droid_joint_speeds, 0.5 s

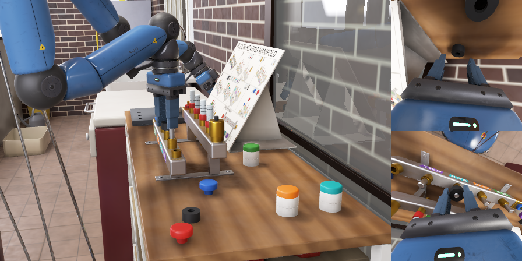R joints -31 0 114 0 -113 2, 372 -38 1005, 0 0 -100, -50 87 0, 32. L joints 36 33 48 32 -64 -66, 637 487 947, 54 -20 -82, 34 94 0, 52. Torso joints 834. Base. Camera 245 -1114 1261, 17 95 -25, 98 -19 -2

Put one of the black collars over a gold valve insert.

[0.00, 0.00, -0.07, 0.00, 0.06, 0.00, 1.00, 0.00, 0.01, -0.01, 0.00, 0.01, 0.00, 0.44, 0.000, 0.000, 0.000, 0.000]
